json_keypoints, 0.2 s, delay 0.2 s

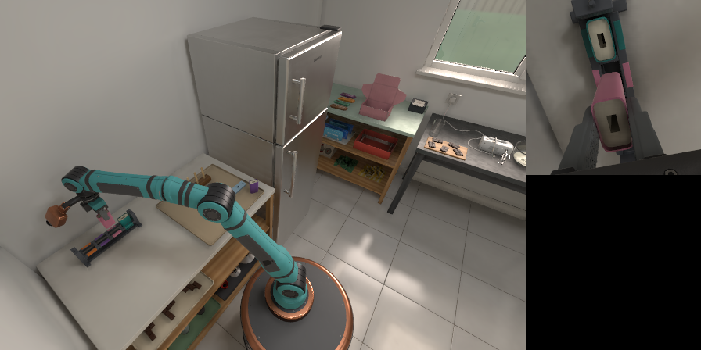R 687 590 958, 0 0 -100, -96 -29 0, 27. Base. Camera -299 444 1835, 59 -45 -67, -60 -80 0
{"arm": {"points": [687.4, 590.0, 1078.0, 709.8, 597.3, 958.0, 665.2, 583.6, 958.0]}, "base": [0.0, 0.0, 0.000]}

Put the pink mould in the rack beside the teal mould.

{"arm": {"points": [687.6, 590.0, 1019.5, 708.9, 596.9, 899.6, 667.1, 584.3, 899.4]}, "base": [-0.1, -0.2, 0.000]}
